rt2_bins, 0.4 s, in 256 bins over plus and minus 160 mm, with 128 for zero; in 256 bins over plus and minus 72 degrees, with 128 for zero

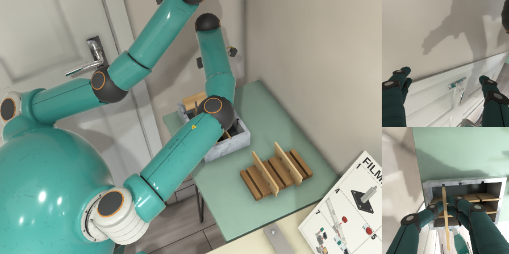R 611 -4 129, -1 -4 -100, -35 -94 4, 0, tips 0 -10 145, 12 7 146, -12 8 146. L 529 102 440, 13 81 -57, -20 -54 -82, 126, tips 0 75 145, 12 -74 147, -12 -74 147. Base. Camera -13 -714 1047, 38 53 -76, 73 -67 -11

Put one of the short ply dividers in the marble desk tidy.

0 127 128 120 127 127 128 255 128 128 128 128 128 128 128 128 128 128 128 128 128 128 128 0 128 128 128 128 128 128 128 128 128 128 128 128
